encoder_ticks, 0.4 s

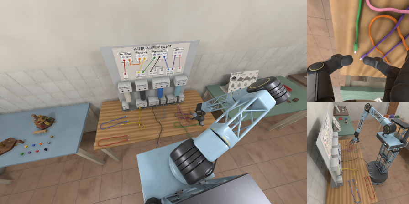R joints 75 68 31 115 -113 39 48, 428 -466 869, 1 -28 -96, 100 0 1, 24, tips 0 -25 158, 30 125 156, 0 23 160, -30 125 157. Torso joints 745. Base. Head -16 50. Camera 14 182 1892, 62 -18 -77, -28 -96 0
2896,2821,2406,3358,758,2490,2593,24,0,-25,158,30,125,156,0,23,160,-30,125,157,745,0,0,2048,1866,2617

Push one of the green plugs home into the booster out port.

2930,2845,2393,3309,723,2428,2548,24,0,-25,158,30,125,157,0,22,160,-30,125,156,745,0,0,2048,1867,2617
